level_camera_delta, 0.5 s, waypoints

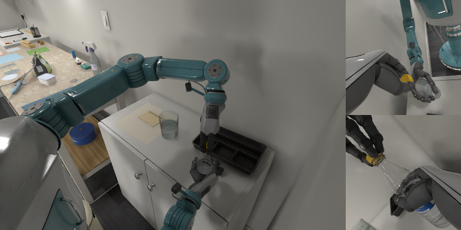R 83 546 454, -10 0 100, 100 0 10, 14, tips 17 31 122, 21 65 123, 5 55 123. L 88 439 421, 0 100 0, 18 0 98, 21, tips 20 -27 124, 20 -63 125, 4 -64 125. Camera 655, -2 60 80, 100 3 0

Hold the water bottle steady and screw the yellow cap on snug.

R500500500500500499487t501518494i499492498m500491496 L506500499500539500484t493472490i500519493m500509496
